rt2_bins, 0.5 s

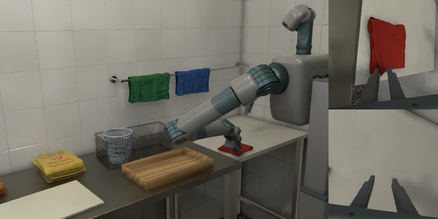R 672 -320 160, 25 10 -96, 39 -92 1, 46. L 420 1 35, 26 -66 -70, 26 -65 71, 20. Base. Camera -841 1286 710, 83 -51 -24, -53 -85 -2

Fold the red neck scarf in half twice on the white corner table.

0 128 128 128 128 128 128 164 131 121 129 107 120 128 220 128 128 128
